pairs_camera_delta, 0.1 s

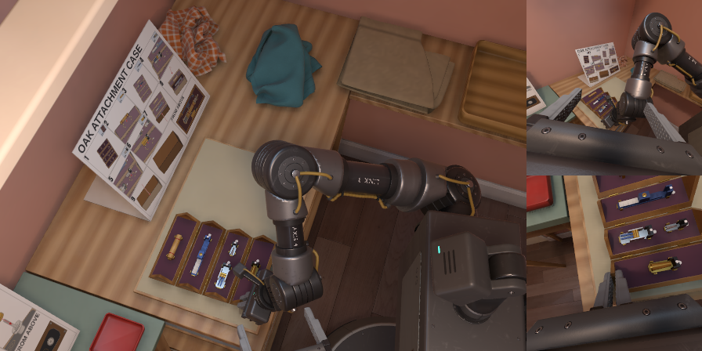R -44 297 1446, -44 31 85, 31 -83 46, 7. L 22 256 1060, -30 -60 74, 96 -20 22, 110. Camera 1461, 2 -48 -88

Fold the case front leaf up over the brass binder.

R: position x=-7 y=-5 z=-4 rotation rx=-2.5 ry=+7.8 rz=-4.4 grip=+1 | L: position x=+0 y=+0 z=+0
